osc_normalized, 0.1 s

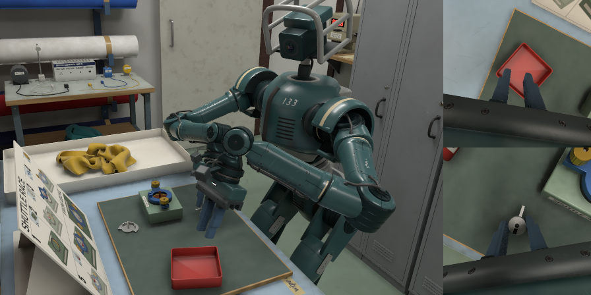R 390 59 50, 32 24 -91, 57 -82 -2, 30. L 508 296 148, 37 5 -93, 14 -99 1, 22. Base. Camera 847 957 659, -45 -80 -39, -88 48 3

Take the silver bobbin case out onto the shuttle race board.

[-0.002, 0.002, -0.030, 0.000, 0.000, 0.000, 1.00, 0.000, 0.000, 0.000, 0.000, 0.000, 0.000, 0.59, 0.000, 0.000, 0.000]
